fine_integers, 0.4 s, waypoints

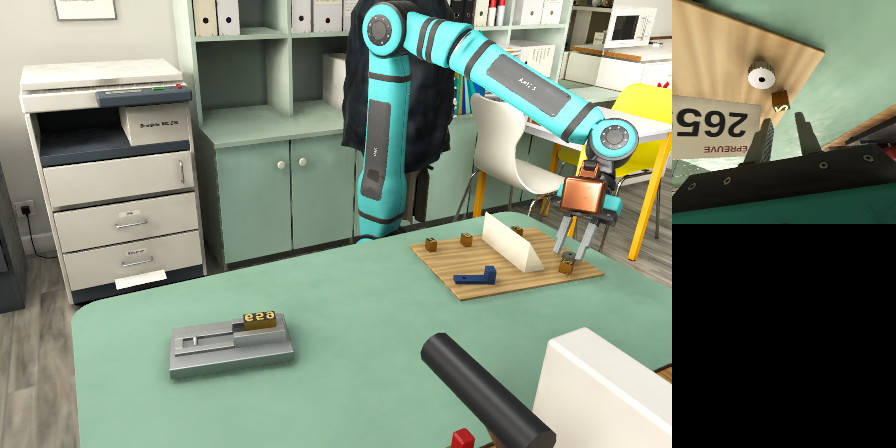R 587 -17 875, 11 -55 -83, 98 20 -1, 31. Camera 1015 -931 1353, -71 56 -43, 62 79 1
58728,-1721,87453,16626,20456,-5167,3095

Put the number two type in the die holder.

58788,-1678,85414,16664,20405,-5150,3095
